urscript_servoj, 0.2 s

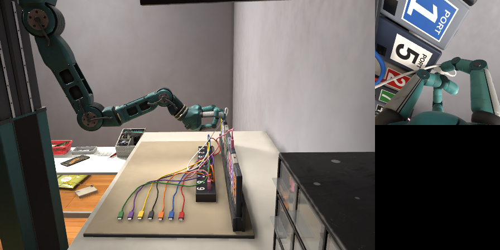R joints -20 13 97 -4 -66 5, 644 183 158, 96 25 -9, 9 3 100, 25, tips 0 30 107, 14 8 136, -14 8 136. Torso joints 731. Base. Camera 759 -858 436, -23 93 -27, 97 24 -3
servoj([-0.3477, 0.2338, 1.6904, -0.0712, -1.1460, 0.0913])
rq_move(213)
set_thumb([0.000, 0.030, 0.107])
set_index([0.014, 0.008, 0.136])
set_middle([-0.014, 0.008, 0.136])
set_torso([0.731])
set_base([0.000, 0.000, 0.0000])

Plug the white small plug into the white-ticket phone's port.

servoj([-0.3474, 0.2339, 1.6772, -0.0708, -1.1422, 0.0912])
rq_move(239)
set_index([-0.005, -0.003, 0.120])
set_middle([0.004, -0.002, 0.121])
set_base([0.000, 0.000, -0.0002])
